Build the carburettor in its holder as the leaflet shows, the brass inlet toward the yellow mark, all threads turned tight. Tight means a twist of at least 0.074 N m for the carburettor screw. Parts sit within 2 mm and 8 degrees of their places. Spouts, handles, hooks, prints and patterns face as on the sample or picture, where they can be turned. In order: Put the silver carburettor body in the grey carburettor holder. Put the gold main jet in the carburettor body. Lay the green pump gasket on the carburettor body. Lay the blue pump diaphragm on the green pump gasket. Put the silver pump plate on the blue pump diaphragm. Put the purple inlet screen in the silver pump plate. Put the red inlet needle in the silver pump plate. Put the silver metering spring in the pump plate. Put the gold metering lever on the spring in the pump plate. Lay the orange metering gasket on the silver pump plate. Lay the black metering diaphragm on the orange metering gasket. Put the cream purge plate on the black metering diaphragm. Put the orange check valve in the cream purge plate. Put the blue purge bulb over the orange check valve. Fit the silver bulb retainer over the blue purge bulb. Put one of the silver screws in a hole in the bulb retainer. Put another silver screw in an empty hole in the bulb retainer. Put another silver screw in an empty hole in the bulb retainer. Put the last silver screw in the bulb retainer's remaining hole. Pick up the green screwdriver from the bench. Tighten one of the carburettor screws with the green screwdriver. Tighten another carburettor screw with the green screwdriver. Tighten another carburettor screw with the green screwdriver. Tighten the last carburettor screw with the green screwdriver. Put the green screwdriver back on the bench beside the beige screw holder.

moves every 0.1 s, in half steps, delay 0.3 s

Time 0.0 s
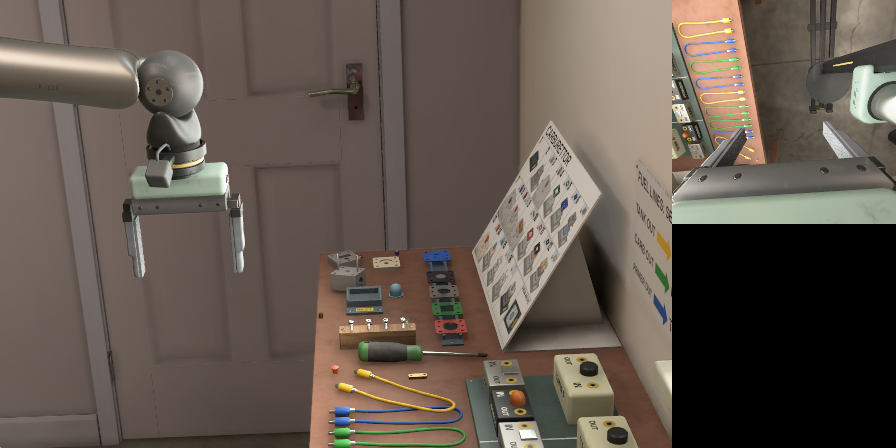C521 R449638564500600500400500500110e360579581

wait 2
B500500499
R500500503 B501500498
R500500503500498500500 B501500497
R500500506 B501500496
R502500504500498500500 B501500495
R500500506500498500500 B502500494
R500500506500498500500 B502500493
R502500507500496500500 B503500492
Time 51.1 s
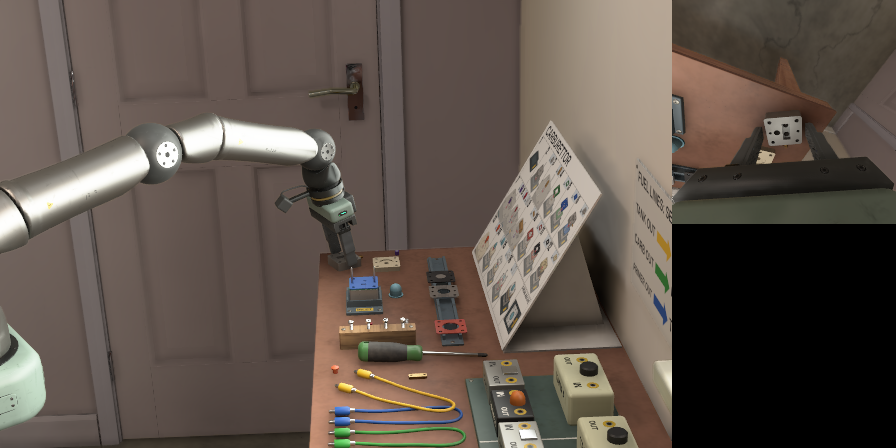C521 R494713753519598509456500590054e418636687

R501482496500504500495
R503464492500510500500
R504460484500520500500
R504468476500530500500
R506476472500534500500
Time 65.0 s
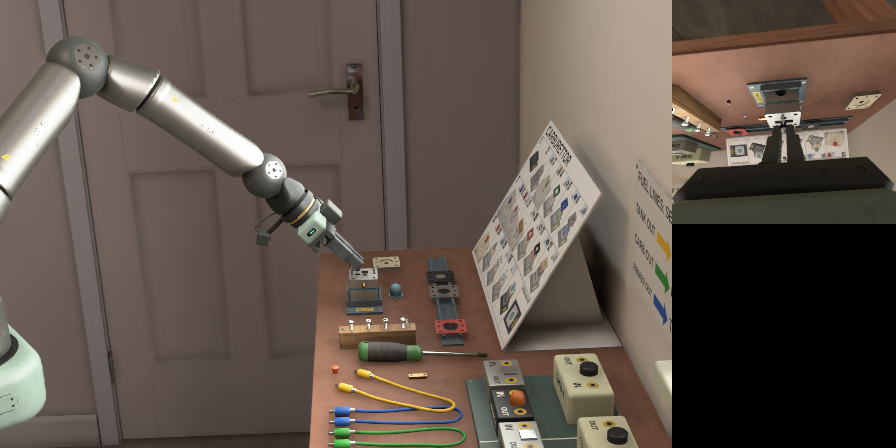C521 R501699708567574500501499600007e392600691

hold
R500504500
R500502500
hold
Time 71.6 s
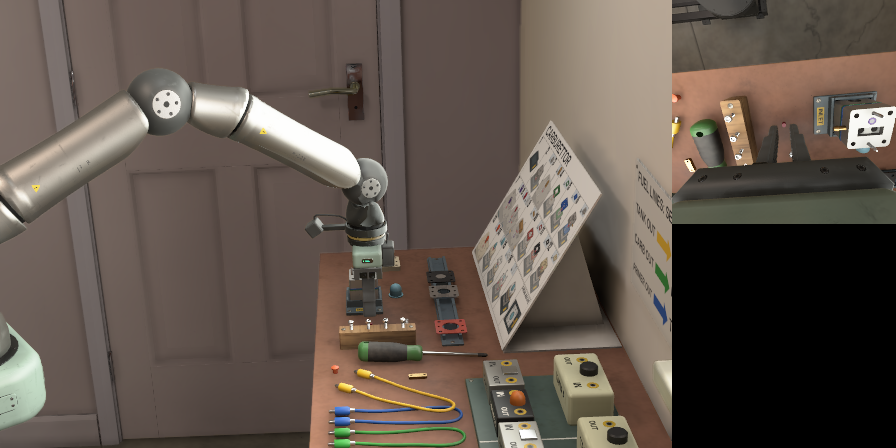C521 R504710682500600500501500600016e429608658

R502518501
R500510500
hold
hold
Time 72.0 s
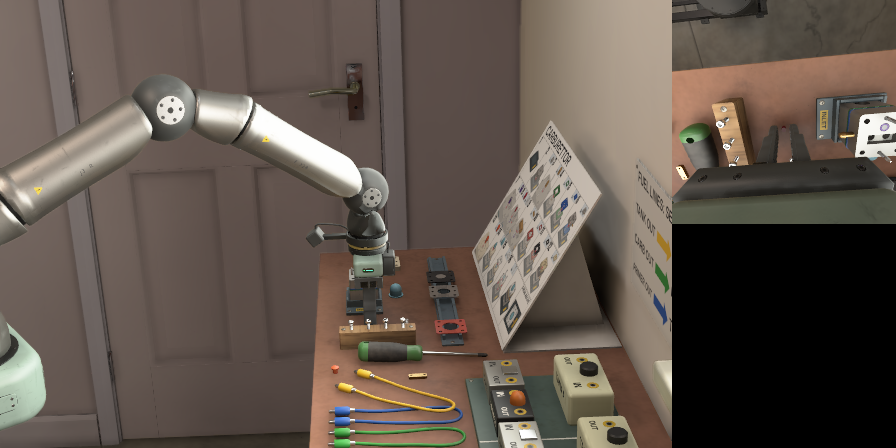C521 R505714682500600500501500600016e430610658

R500500500500500500491
hold
hold
R500502500500500500497
hold
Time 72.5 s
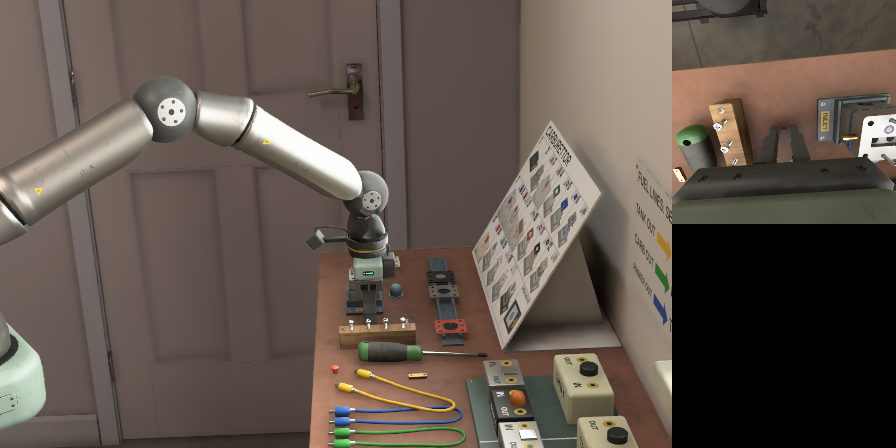C521 R504715682500600500501500600007e430611658

hold
R500500500500500500507
hold
hold
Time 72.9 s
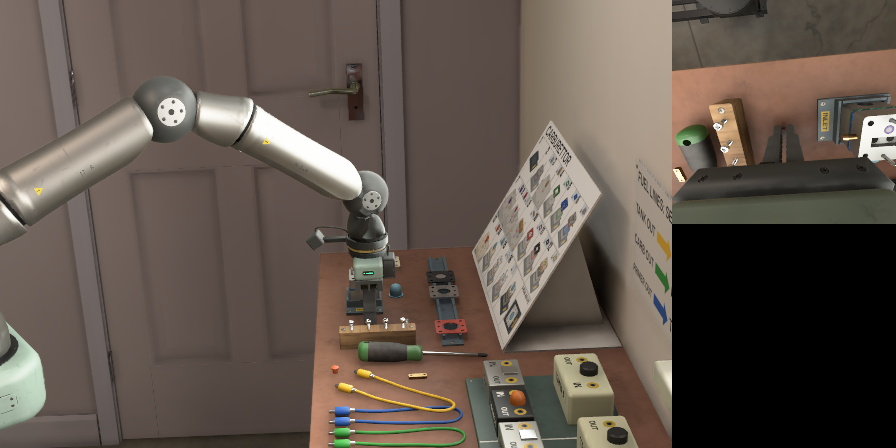C521 R505715682500600500501500600005e430611658

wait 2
R500484500
R499466504
R498446518
R500436536
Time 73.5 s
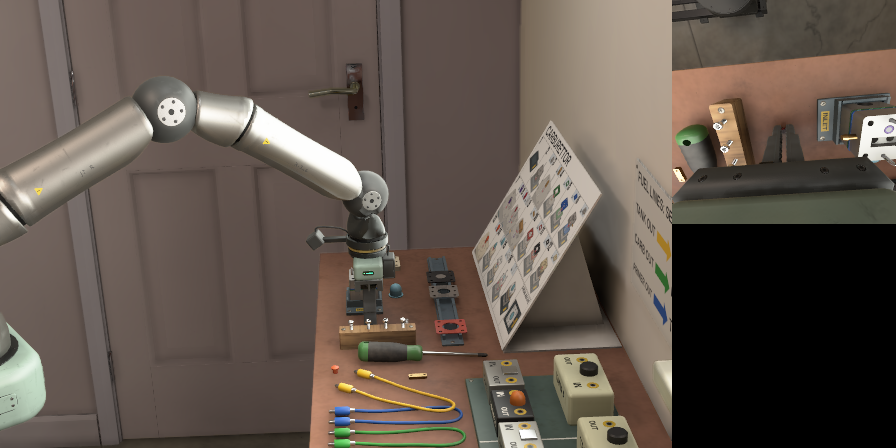C521 R504715682500600500501500600006e430611658

R498444559
R498460578
R497474584
R496482582
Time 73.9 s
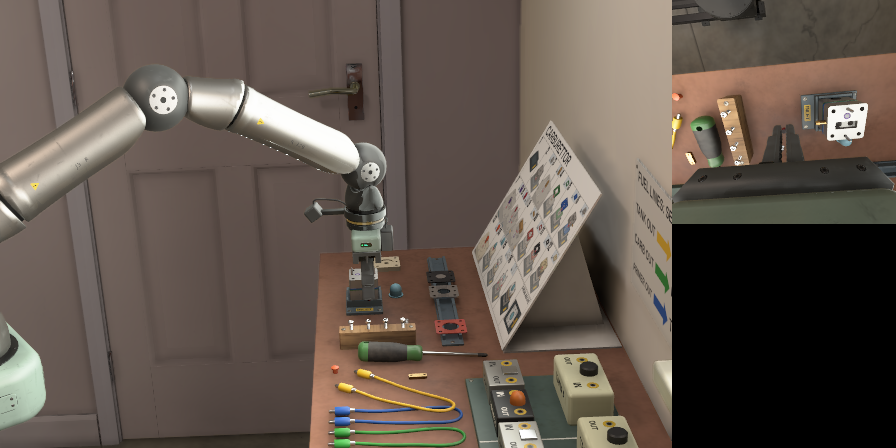C521 R504703688500600500501500600006e428606659

R497488563
R498492542
R500496519
R500500506
